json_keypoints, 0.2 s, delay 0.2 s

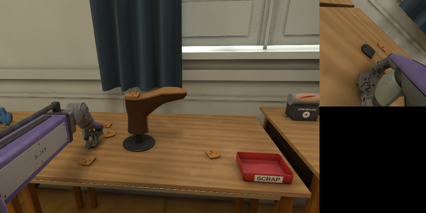R 661 89 14, 0 0 -100, 100 9 0, 49, tips 16 15 122, 24 79 123, 6 79 123, -8 28 65, -17 31 56. Camera -115 -392 513, 91 19 -36, 19 -98 -2
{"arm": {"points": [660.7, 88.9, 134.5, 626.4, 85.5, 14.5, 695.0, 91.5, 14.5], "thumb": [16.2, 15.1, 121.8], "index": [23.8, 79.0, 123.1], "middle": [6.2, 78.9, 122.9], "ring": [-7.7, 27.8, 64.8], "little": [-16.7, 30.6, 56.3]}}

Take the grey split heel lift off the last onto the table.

{"arm": {"points": [660.6, 88.6, 133.9, 625.1, 85.1, 13.9, 696.5, 91.3, 14.0], "thumb": [16.2, 14.0, 121.8], "index": [24.2, 81.1, 123.2], "middle": [6.2, 79.9, 122.9], "ring": [-7.7, 26.9, 64.8], "little": [-16.4, 30.6, 56.7]}}
